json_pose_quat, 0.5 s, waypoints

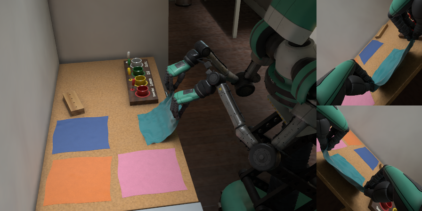R 484 -214 925, 23 1 -97, 94 24 23, 0, tips 14 42 125, 21 51 126, 4 48 126, -12 47 121, -28 49 109. L 490 -40 916, 22 1 -98, -95 25 -21, 0, tips 13 -40 126, 19 -50 125, 4 -47 126, -13 -47 121, -27 -48 110. Base. Camera 732 1127 1763, -11 -82 -56, -99 15 -1
{"right": {"position": [0.484, -0.214, 0.925], "rotation": [0.090, 0.611, 0.783, 0.074], "gripper": 0.000, "thumb": [0.014, 0.042, 0.125], "index": [0.021, 0.051, 0.126], "middle": [0.004, 0.048, 0.126], "ring": [-0.012, 0.047, 0.121], "little": [-0.028, 0.049, 0.109]}, "left": {"position": [0.490, -0.040, 0.916], "rotation": [0.090, -0.609, 0.785, -0.062], "gripper": 0.000, "thumb": [0.013, -0.040, 0.126], "index": [0.019, -0.050, 0.125], "middle": [0.004, -0.047, 0.126], "ring": [-0.013, -0.047, 0.121], "little": [-0.027, -0.048, 0.110]}, "base": [0.000, 0.000, 0.000]}

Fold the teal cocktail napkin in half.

{"right": {"position": [0.484, -0.214, 0.927], "rotation": [0.081, 0.612, 0.784, 0.065], "thumb": [0.016, 0.052, 0.122], "index": [0.020, 0.044, 0.123], "middle": [0.004, 0.044, 0.124]}, "left": {"position": [0.490, -0.040, 0.917], "rotation": [0.083, -0.613, 0.784, -0.056], "thumb": [0.017, -0.067, 0.116], "index": [0.019, -0.036, 0.120], "middle": [0.005, -0.041, 0.123]}}
